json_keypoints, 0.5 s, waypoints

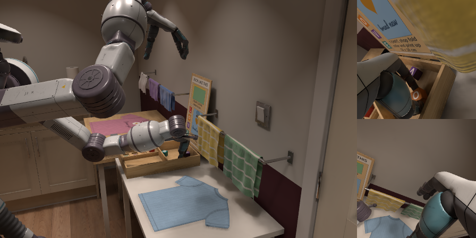R 726 5 1416, 0 0 -100, 100 0 0, 119, tips 21 -14 152, 30 130 154, 6 130 155. L 825 288 839, -13 6 -99, -39 -92 -1, 11, tips 22 -36 153, 23 -82 155, 9 -54 84. Base. Camera 626 -1180 1543, 12 94 -31, 99 -13 -1
{"right": {"points": [725.7, 4.6, 1536.4, 656.8, 4.7, 1416.1, 795.8, 4.5, 1416.8], "thumb": [21.3, -13.5, 151.9], "index": [30.0, 129.6, 153.6], "middle": [5.7, 130.2, 154.5]}, "left": {"points": [840.8, 279.9, 957.5, 819.0, 273.2, 838.7, 831.1, 301.9, 839.0], "thumb": [21.5, -36.4, 153.2], "index": [23.4, -81.5, 154.7], "middle": [9.0, -54.2, 83.8]}, "base": [0.0, 0.0, 0.000]}

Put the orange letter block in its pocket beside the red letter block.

{"left": {"points": [840.2, 280.6, 982.7, 820.6, 279.1, 863.9, 828.3, 297.5, 864.0], "thumb": [22.6, -48.2, 150.2], "index": [24.9, -70.5, 152.1], "middle": [9.0, -55.3, 79.1]}, "base": [-0.2, 0.0, 0.000]}
